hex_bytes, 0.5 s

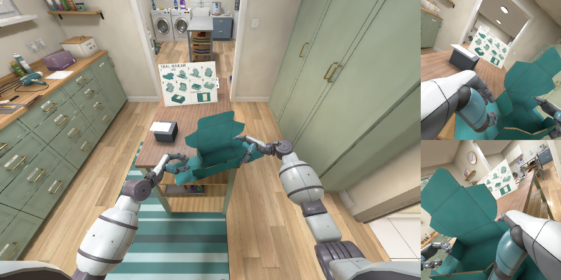R 132 654 527, -88 39 -26, -28 1 96, 119, tips 13 -21 145, 30 139 146, 6 142 145. L -125 649 439, 86 43 27, 30 1 -95, 27, tips 22 -36 151, 30 -82 156, 6 -85 154. Base. Head 0 47. Camera 1546, 0 73 68, 100 0 0

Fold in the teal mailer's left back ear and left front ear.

8008008008008008000008008008007F88037F080080080079685F72985B7FC7D7A107FD87A80C80377E7FF7FF7A8803800800800800800
